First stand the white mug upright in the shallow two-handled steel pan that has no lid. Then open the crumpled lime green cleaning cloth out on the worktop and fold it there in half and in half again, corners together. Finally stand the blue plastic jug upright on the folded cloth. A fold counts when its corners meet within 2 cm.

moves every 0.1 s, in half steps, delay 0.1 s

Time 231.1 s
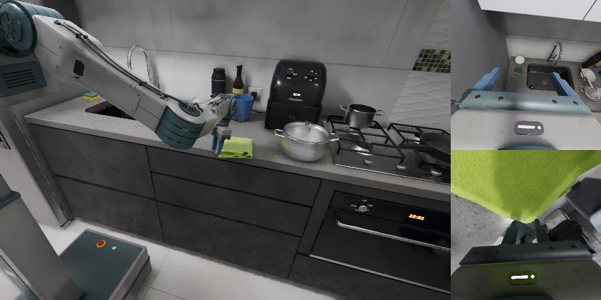C532 R497628448485598492548500412035e477559368 L264465527522558579596500473110e197447412

R499498498500500500490
R499496498500500500490
R499496498500500500490
R497496499500500500490
R499496498500500500490
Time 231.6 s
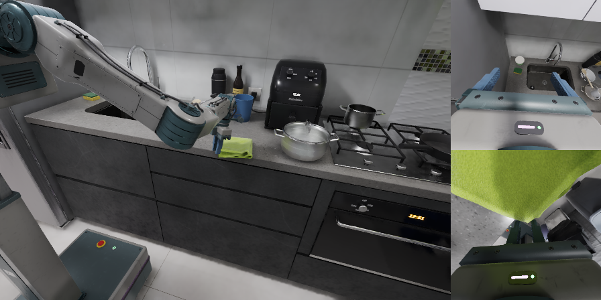C532 R497628448485598491548500412022e477559368 L264465527522558579596500473110e197447412

R499498498500500500490
R499498498
hold
R497496499502500499494
R497496499502500499494
hold
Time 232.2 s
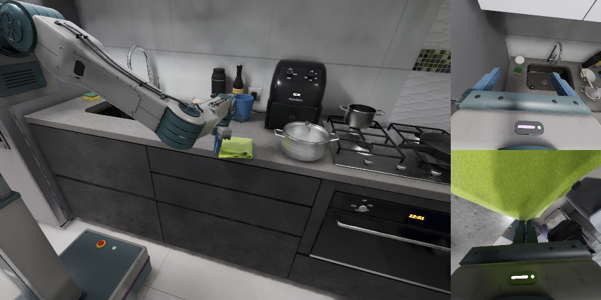C532 R497628448485598492548500412004e477559368 L264465527522558579596500473110e197447412

hold
hold
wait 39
R502476499
R506454501
R514432503
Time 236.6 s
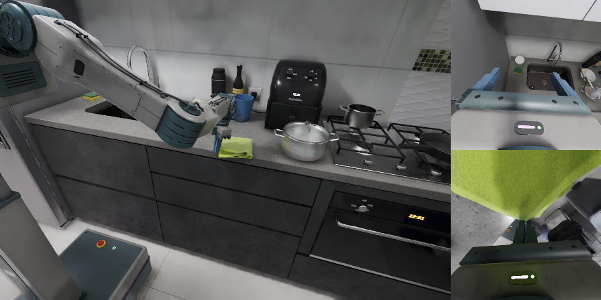C532 R497626449485599492548500412004e479556368 L264465527522558579596500473110e197447412

R520426502
R523440495
R521462485
R509498480
R496526482
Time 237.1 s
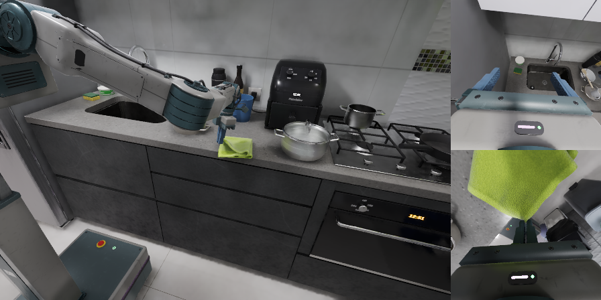C532 R501616448485599492548500412004e484544367 L264465527522558579596500473110e197447412

R486544485
R484546489
R487544494
R488538496
R492526498
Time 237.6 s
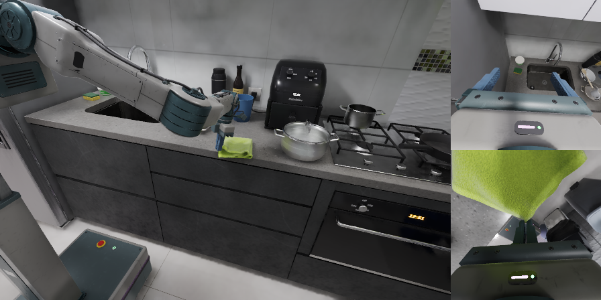C532 R499624446485599492548500412004e481549366 L264465527522558579596500473110e197447412

hold
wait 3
R499496498500500500540
R499496498500500500540
R499496498500500500540
R499498498499500498540
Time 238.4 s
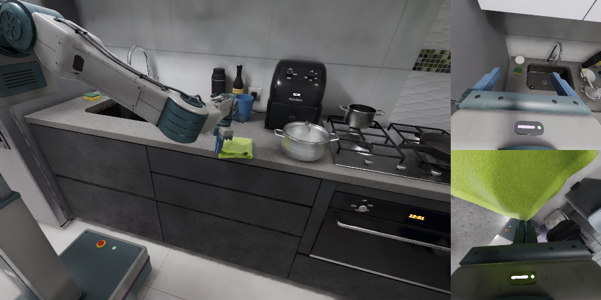C532 R499627446485599492548500412004e480553366 L264465527522558579596500473110e197447412

R499498498499500498540
R499498498500500500521
hold
hold
hold
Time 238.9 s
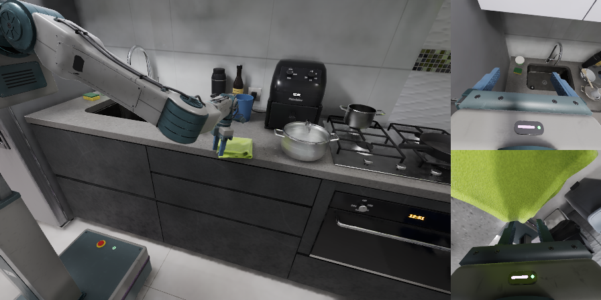C532 R499627446485599492548500412045e479554366 L264465527522558579596500473110e197447412

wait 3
R497494499
R496476498
R495456496499502498500
R503444501501510494500
R510444505504518491504
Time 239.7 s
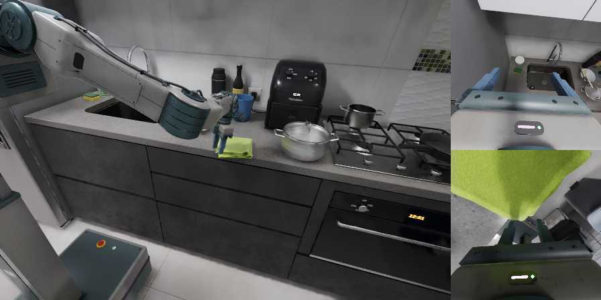C532 R499624446485599492548500412045e481550366 L264465527522558579596500473110e197447412

R522454512506528487500
R529468517508534486506
R534478521508540483500
R537484522507542481506
R539484521506542480500
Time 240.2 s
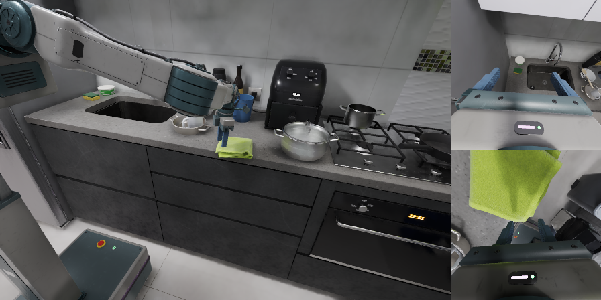C532 R504617448494600498529500404054e485537366 L264465527522558579596500473110e197447412

R538484519505540478500
R538484519503540479500
R538484519502540480505
R538484519501542478500
R537484517499540479500
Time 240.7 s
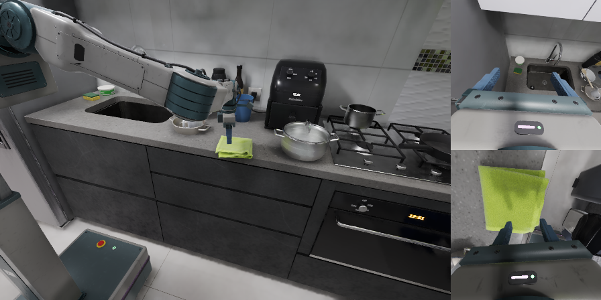C532 R511614453507600500501500400059e485540367 L264465527522558579596500473110e197447412

R530486514498534482500
R522488510499526487500
R513490506499516491500
hold
R502496499501504497500
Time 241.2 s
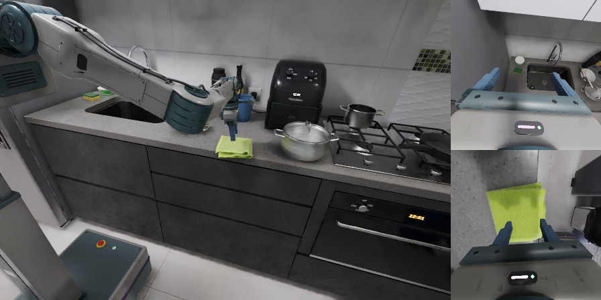C532 R517612455517599497482500402059e483549370 L264465527522558579596500473110e197447412

hold
hold
hold
R473500503500494496500
R444502509499488494500
R406506516499480491500
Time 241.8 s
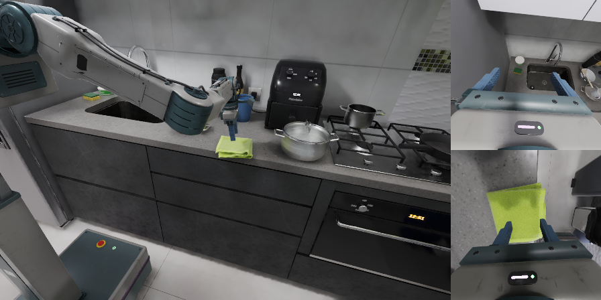C532 R516612456518598497482500402059e482550370 L264465527522558579596500473110e197447412

R385508520498476489500
R387506519500476488500
R404504515500480488500
R438502510
hold
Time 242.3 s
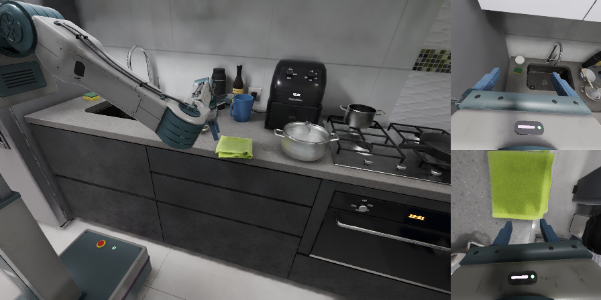C532 R496614459526597499496500400059e477560369 L264465527522558579596500473110e197447412

hold
R496498498
hold
hold
R499500494500492507497
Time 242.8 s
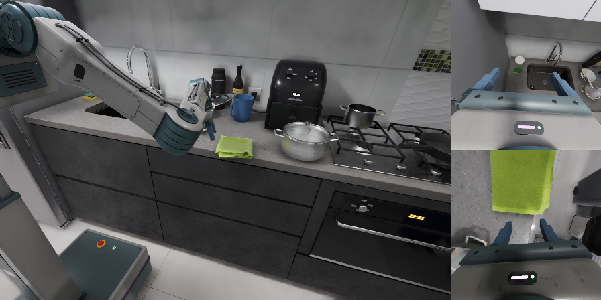C532 R494614460527596500498500400059e475563370 L264465527522558579596500473110e197447412

R503504489499486513493
R504510481498476520500
R507512477497470525488
R506512472497464530500
R508512471496462531494
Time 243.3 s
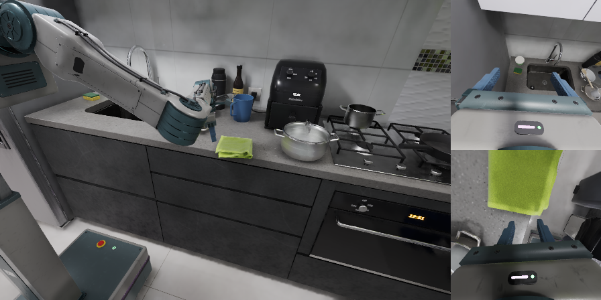C532 R495617457514599501513499401047e480553366 L264465527522558579596500473110e197447412

R508512471494462532500
R508512471493462530495
R507512470491462531500
R507514470490464530500
R506524472490470525500
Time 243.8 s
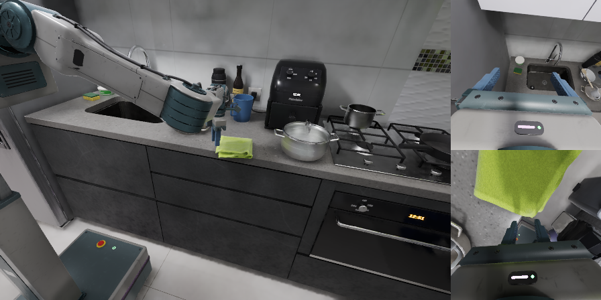C532 R496619452495600497536500407036e482547366 L264465527522558579596500473110e197447412

R505536478492476517500
R502544485495486510500
R499542491496492505497
R498530497498498501497
hold
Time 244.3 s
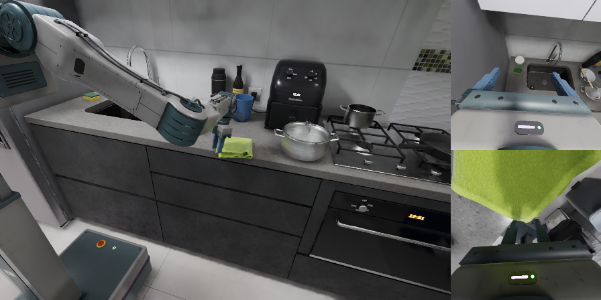C532 R497627448485598492548500412036e479556368 L264465527522558579596500473110e197447412

hold
hold
hold
R499498498500500500490
R499498498500500500490
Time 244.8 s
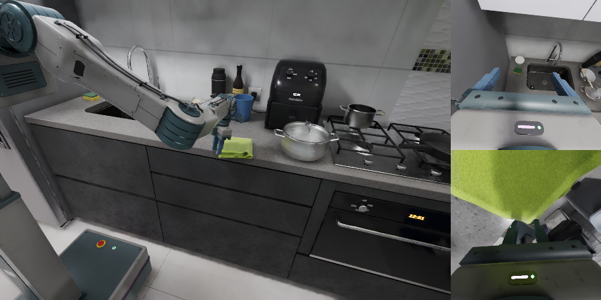C532 R497628448485599491548500412025e477559368 L264465527522558579596500473110e197447412

R499496498500500500490
R499496498500500500490
R499496498500500500490
hold
hold
R497498499500500500493
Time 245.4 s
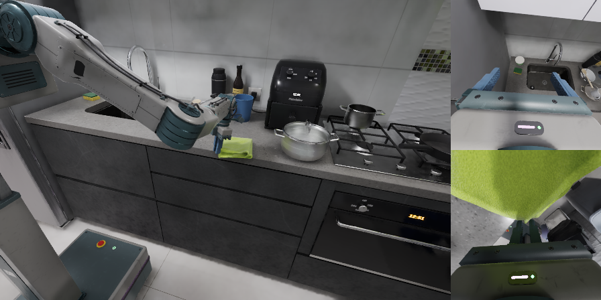C532 R497628448485598491548500412013e477559369 L264465527522558579596500473110e197447412

R497498499500500500493
hold
R499496498
hold
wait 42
R502476499
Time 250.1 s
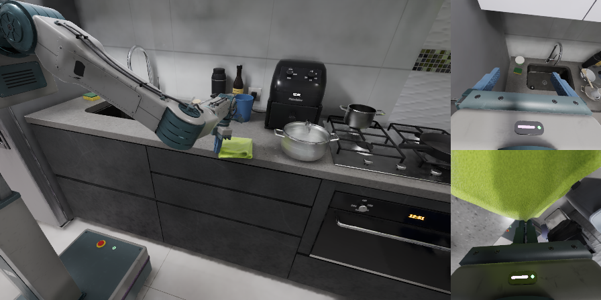C532 R497628448485598491548500412004e477559369 L264465527522558579596500473110e197447412

R504454500
R513432501
R519422500
R524424497500496500500
R525434491500492500500
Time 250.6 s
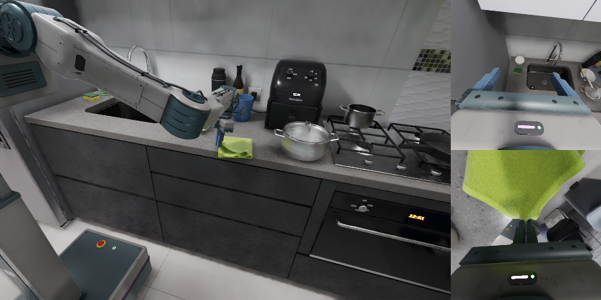C532 R500619449485598491548499412004e481552368 L264465527522558579596500473110e197447412

R521456485500488500500
R518478479500486500500
R510500475500484500500
R505518474500484500500
R495534477
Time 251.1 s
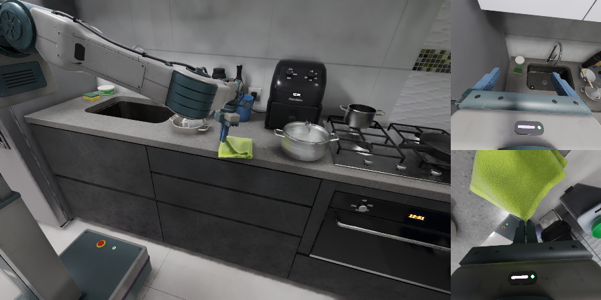C532 R504613446486598490555499417004e485539367 L264465527522558579596500473110e197447412

R488548481
R484552486
R486550490
R489546493
R490538495
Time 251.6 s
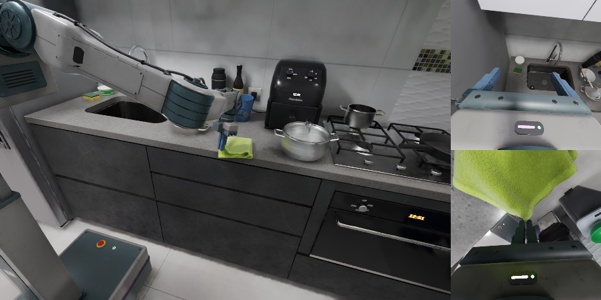C532 R502622443486598489558499419004e483544365 L264465527522558579596500473110e197447412

R493526497
hold
hold
hold
hold
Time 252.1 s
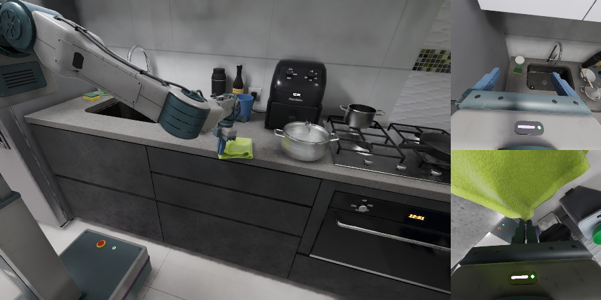C532 R501627442486598489558499419004e481550365 L264465527522558579596500473110e197447412

hold
R502476503
R509454506
R520432513
R531424519
R545426526
R554436530
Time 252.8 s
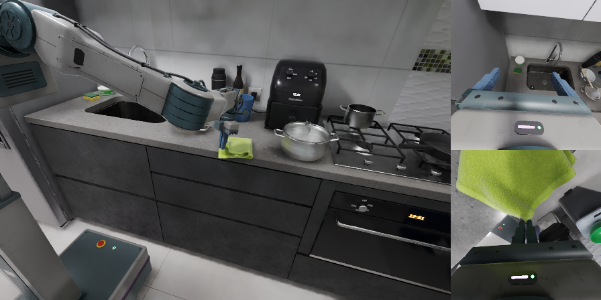C532 R504619444486598489558499419004e483545367 L264465527522558579596500473110e197447412

R556462529
R550490523
R531518511
R515532502
R502528496
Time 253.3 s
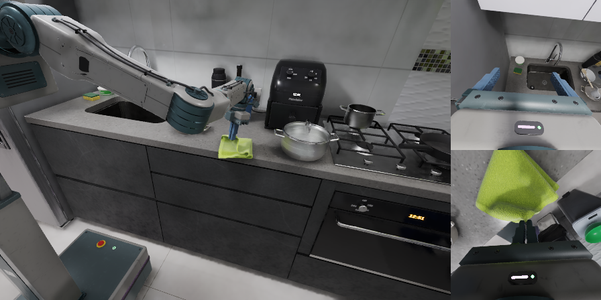C532 R514612450486598489558500419004e482552374 L264465527522558579596500473110e197447412

hold
hold
hold
hold
hold
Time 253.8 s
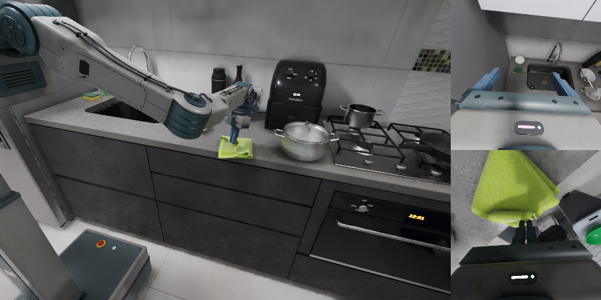C532 R514616449486598489558499419004e481555375 L264465526522558579596500473110e197447412

R481506493
R464512484
R450520477
R448524473
R449528475
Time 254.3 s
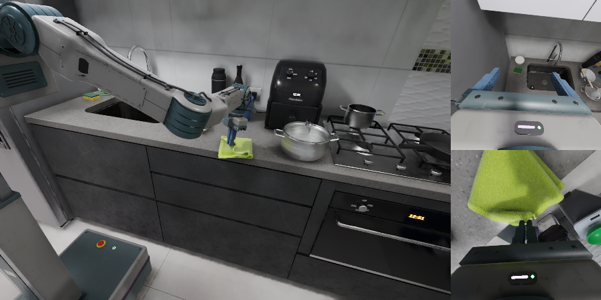C532 R511618448486599489558499419004e481553372 L264465527522558579596500473110e197447412

R455532476
R460532480
R466528483
R475518487
hold
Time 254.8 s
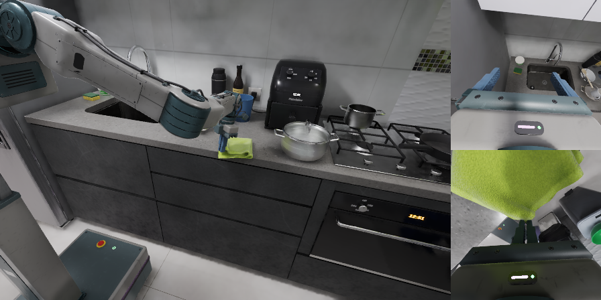C532 R502625444486598489558499419004e481550366 L264465527522558579596500473110e197447412

R492502495
hold
hold
hold
R499496498500500500540
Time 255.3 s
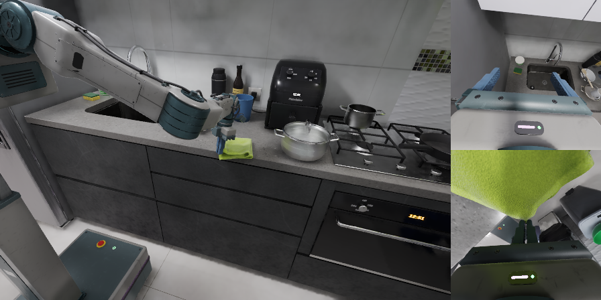C532 R500626443486598489558499419004e481550365 L264465527522558579596500473110e197447412

R499496498502500499540
R499496498502500499540
R499498498500500500540
R497498499500500500529
hold
hold
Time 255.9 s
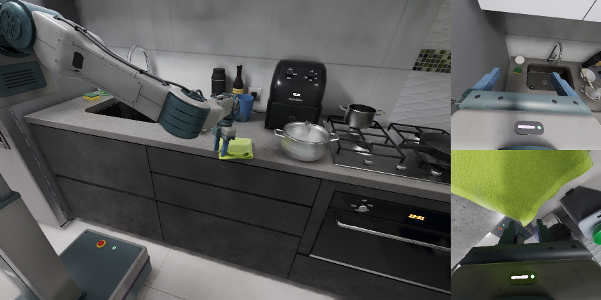C532 R501626443486599490558500419045e481550365 L264465527522558579596500473110e197447412

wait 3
R498492497
R498472497
R498450497502502499500
R513442501504512495500
R530448507505526490497
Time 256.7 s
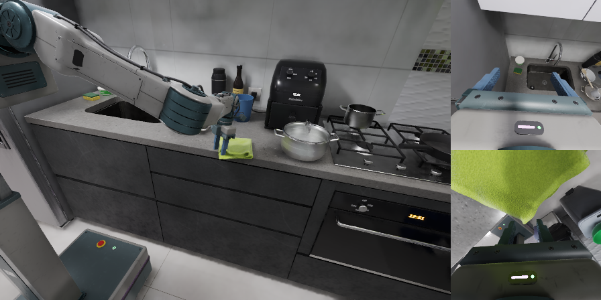C532 R501623443487599490558500419045e482546365 L264465527522558579596500473110e197447412

R549460514508536486500
R559470520510542482500
R565476521509544480500
R567478520509546480500
R567480517508546479500
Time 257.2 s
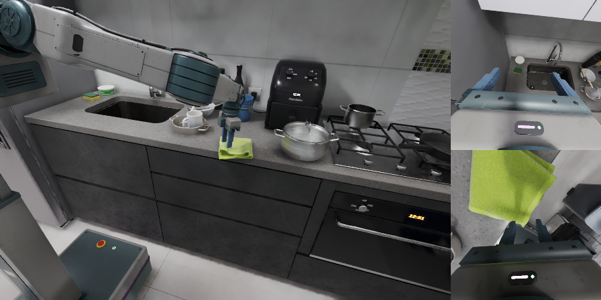C532 R509616446494600497539499408042e487530366 L264465527522558579596500473110e197447412

R566480515506544480500
R556482514504538481500
R545484512502532485500
hold
R514492503501510494500
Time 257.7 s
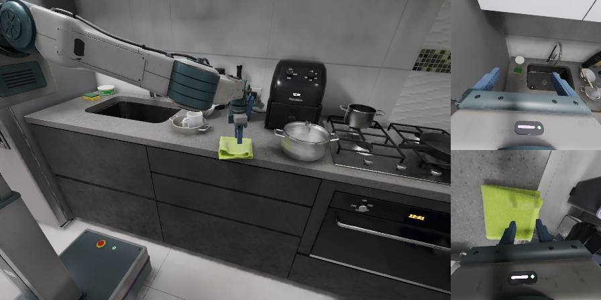C532 R522613449507600500511500401042e486535367 L264465527522558579596500473110e197447412

R504496500
hold
hold
R496498500500510500500
R496500505500520500500
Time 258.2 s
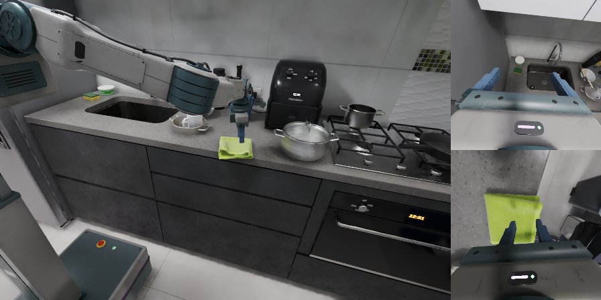C532 R524612450509600500507500400042e486536368 L264465527522558579596500473110e197447412

R494502509501534502500
R493504511501542502500
R492504514502548503500
R492506514499550503503
R491504515500550504500
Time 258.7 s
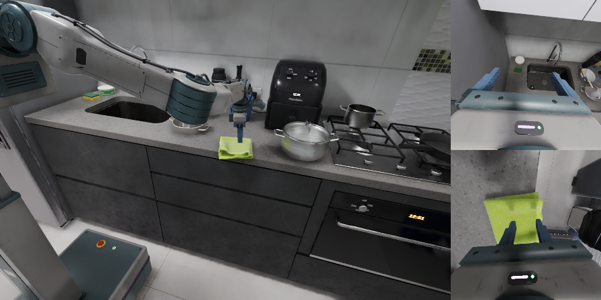C532 R523613451508600499486500401042e484544369 L264465527522558579596500473110e197447412

R491504515501550502500
R492504514501550502500
R491506515501550502504
R493504516502550503500
R492506517502550503500
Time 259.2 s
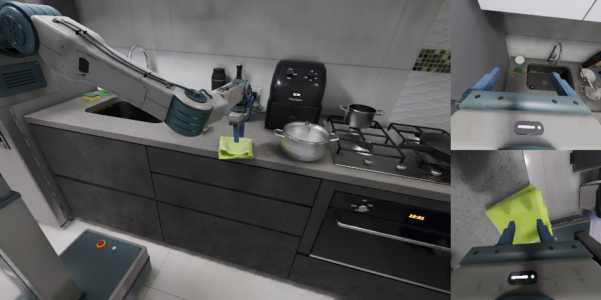C532 R522615455505600497450500413046e481555375 L264465527522558579596500473110e197447412

R493504516504550502500
R492506517503550501500
R493504516503552501503
R492504517503552501500
R492504514504552502500
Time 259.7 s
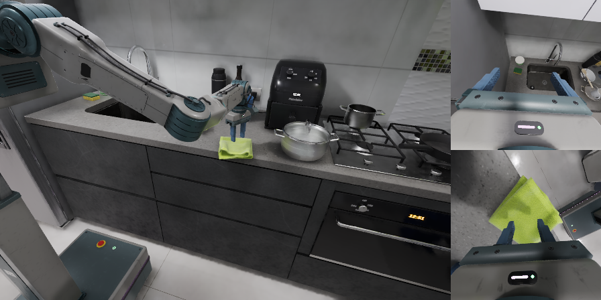C532 R521616458503600498426500433049e480559378 L264465527522558579596500473110e197447412

R492504514504550502500
R493506516504550502500
R493508516503548501500
R494522513503542501500
R495536510503532501500
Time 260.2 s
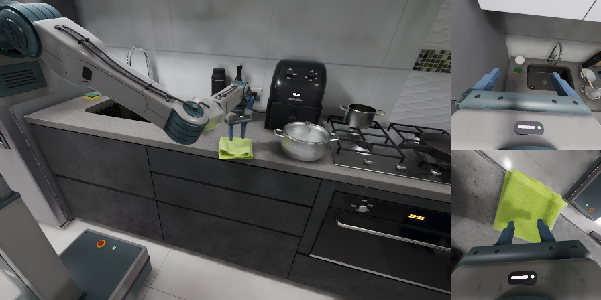C532 R520618461501600499407500462049e478563381 L264465527522558579596500473110e197447412

R496548505
R497548502500510500500
R497536499
R499518503500500500500
R504506518500496500500
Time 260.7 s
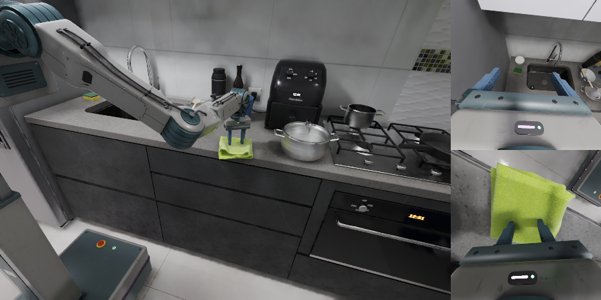C532 R519626463500600500403500476049e475568384 L264465527522558579596500473110e197447412

R508502540500490500500
R515500561500486500500
R517502572500480500500
R514500564500472500500
R509500549500462500500
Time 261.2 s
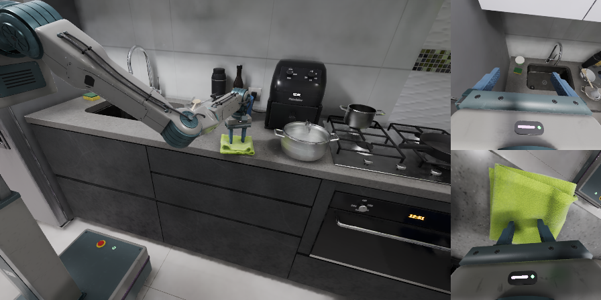C532 R522627472500600500405500469049e472574398 L264465526522558579596500473110e197447412

R505500530502454499500
R503500520502450499500
R501500513501448497500
R501500513500448500500
R501500513500448500500
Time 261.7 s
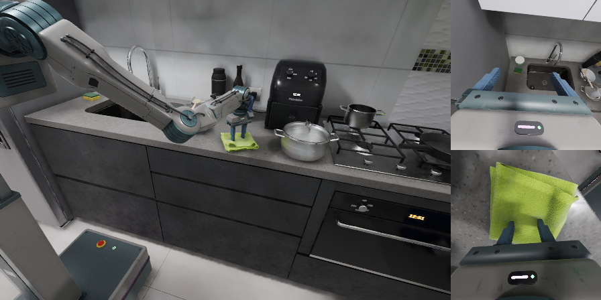C532 R523627477500600500417500445049e471575403 L264465526522558579596500473110e197447412

R501502513500448500500
R503500512500448500500
R503500512500448500500
R503500512500448500500
R500500512500448500500
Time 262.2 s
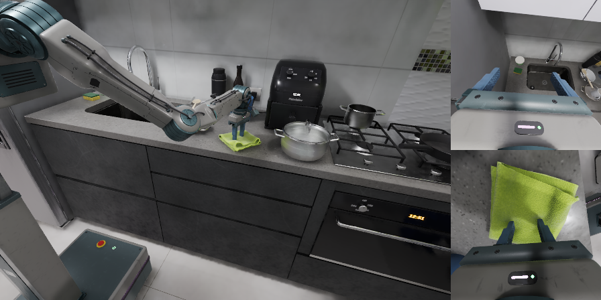C532 R523627480500600500443500418049e470576408 L264465527522558579596500473110e197447412

R500500512500448500500
R501500513500446500500
R501500513500446500500
R501500513500446500500
R502500511500448500500
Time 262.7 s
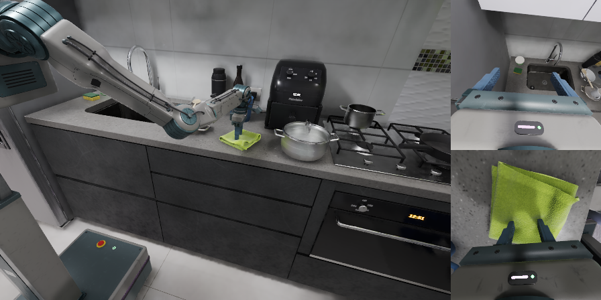C532 R523627483500600500472500404049e469576411 L264465527522558579596500473110e197447412

R502500511500448500500
R502500511500448500500
R501502513500448500500
R501502513500448500500
R501500513500448500500
